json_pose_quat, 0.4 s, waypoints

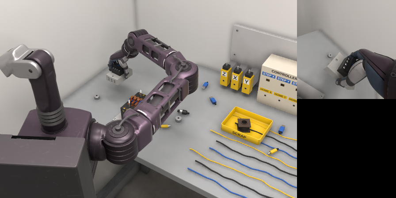R 581 -68 125, 1 0 -100, 51 86 0, 53, tips 14 6 105, 18 72 105, 3 72 105, -11 71 102, -23 70 92. Base. Camera -685 -349 1042, 77 11 -63, 10 -99 -4
{"arm": {"position": [0.581, -0.068, 0.125], "rotation": [0.004, 0.263, 0.965, 0.000], "gripper": 0.053, "thumb": [0.014, 0.006, 0.105], "index": [0.018, 0.072, 0.105], "middle": [0.003, 0.072, 0.105], "ring": [-0.011, 0.071, 0.102], "little": [-0.023, 0.070, 0.092]}, "base": [0.000, 0.000, 0.000]}

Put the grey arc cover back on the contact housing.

{"arm": {"position": [0.506, -0.121, 0.140], "rotation": [0.001, 0.271, 0.963, 0.000], "gripper": 0.039, "thumb": [0.012, 0.027, 0.103], "index": [0.018, 0.062, 0.105], "middle": [0.003, 0.066, 0.104], "ring": [-0.010, 0.067, 0.102], "little": [-0.022, 0.070, 0.092]}}
